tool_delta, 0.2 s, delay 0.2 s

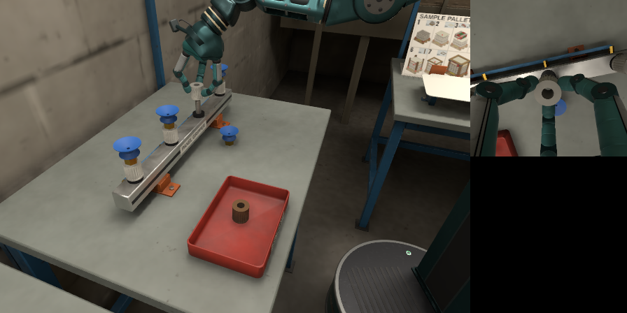R -91 326 736, -21 97 13, 88 13 46, 29, tips 0 -24 152, 19 11 152, -20 11 151. Camera 477, 1 59 80, 100 -1 0

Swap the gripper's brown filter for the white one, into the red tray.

R494503527500500500485t500507497i493492496m506495497
